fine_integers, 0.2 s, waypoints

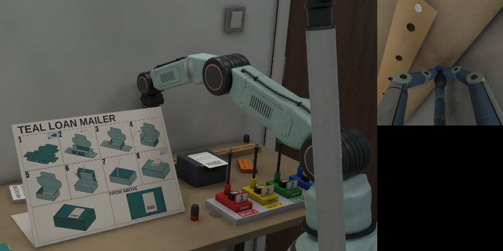R 651 -272 45, 14 -14 -98, 91 -38 19, 16, tips 0 -15 144, 14 7 145, -15 8 144. Base. Camera -342 1221 702, 47 -83 -30, -86 -50 5
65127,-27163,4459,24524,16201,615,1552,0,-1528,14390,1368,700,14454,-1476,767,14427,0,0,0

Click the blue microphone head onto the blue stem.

62994,-27588,7163,24531,16205,607,68,0,146,13403,-1159,-655,12643,1099,-590,12616,0,-4,0
